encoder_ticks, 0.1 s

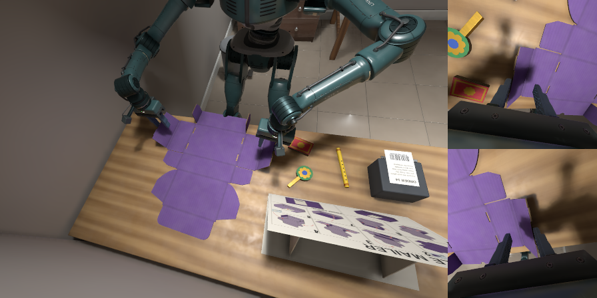R joints 48 39 -40 83 64 -100 27, 515 -263 75, -1 17 -99, 2 -99 -17, 45. L joints 89 40 -106 90 96 -66 50, 499 173 75, 0 -17 -99, 4 -99 17, 46. Torso joints 418. Base. Camera 856 221 726, -40 -27 -88, -33 93 -13
2596,2486,1597,2997,2780,907,2352,45,3065,2507,841,3075,3141,1296,2618,46,418,0,0,2048

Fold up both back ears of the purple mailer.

2596,2480,1598,2996,2786,909,2354,45,3061,2500,846,3071,3146,1300,2617,45,417,0,0,2048
